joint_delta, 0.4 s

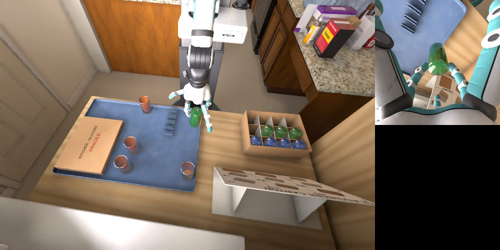R joints -3 30 115 0 35 -67, 531 26 996, -1 0 -100, 34 94 -1, 158, tips 0 -118 127, 111 -36 129, 19 27 154, -69 95 129, -28 -9 153. Torso joints 806. Base. Camera 986 47 1552, -56 -6 -83, -14 99 2

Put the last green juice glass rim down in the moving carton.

R367498476502526280490t500500500i500500500m496496498r500500499l505503498 B500500500
